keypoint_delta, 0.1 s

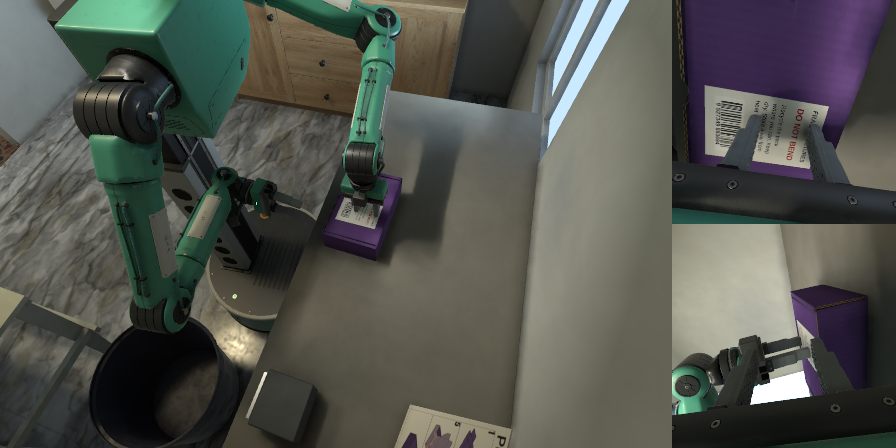R -177 860 569, 92 17 -34, -16 99 7, 53. L 6 905 589, 3 100 -1, 94 -4 -35, 46. Base. Camera 1812, -7 85 52, 100 9 0

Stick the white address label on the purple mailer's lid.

R486490463503473498496525500 L499506501 B500500500
